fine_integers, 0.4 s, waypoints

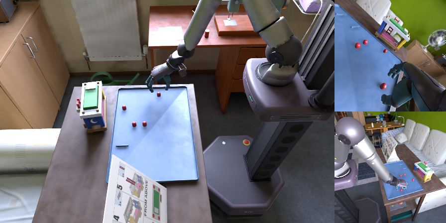R 503 -134 51, 5 0 -100, 99 10 5, 55, tips 15 12 124, 23 81 125, 6 83 125, -10 40 66, -21 39 60. Base. Camera 478 681 872, -1 -63 -77, -100 2 -1
50318,-13379,5139,20836,23076,516,5512,1520,1185,12444,2348,8142,12526,596,8253,12512,-975,4016,6617,-2129,3878,5990,0,0,0

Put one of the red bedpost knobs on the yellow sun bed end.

50388,-13237,1806,20826,23084,508,1835,1519,3046,12451,2352,6137,12534,596,6189,12517,-990,4014,6610,-2095,3876,6029,3,11,1
